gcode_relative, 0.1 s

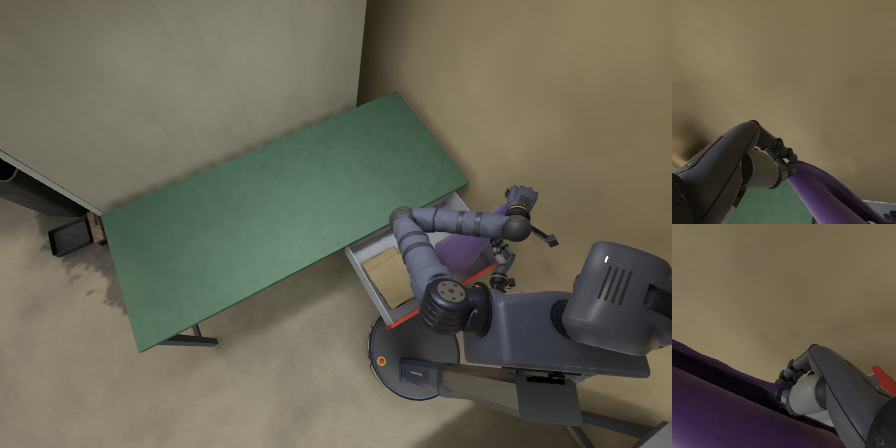R 423 -159 986, 91 42 0, 42 -91 -1, 0, tips 15 41 123, 20 54 125, 5 54 125, -13 50 122, -27 52 109. L 446 -85 1288, 38 -22 -90, -80 41 -44, 0, tips 17 -39 125, 27 -52 126, 5 -54 127, -12 -47 122, -28 -49 109. Base. Camera -49 484 2183, 38 2 -92, 8 -100 1

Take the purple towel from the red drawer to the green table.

G4 P0
